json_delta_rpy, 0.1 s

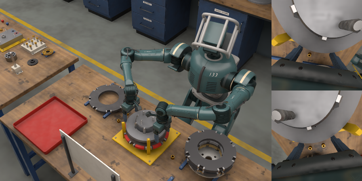R 461 -264 113, 0 -3 -100, 100 -1 0, 91. L 462 -25 112, 0 4 -100, -100 0 0, 91. Base. Camera 1380 627 1490, -54 -50 -68, -65 76 -3

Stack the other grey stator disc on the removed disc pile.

{"right": {"position": {"x": 0.7, "y": 0.8, "z": 19.7}, "grip": 0.82}, "left": {"position": {"x": 0.1, "y": 0.2, "z": 19.1}, "grip": 0.82}}
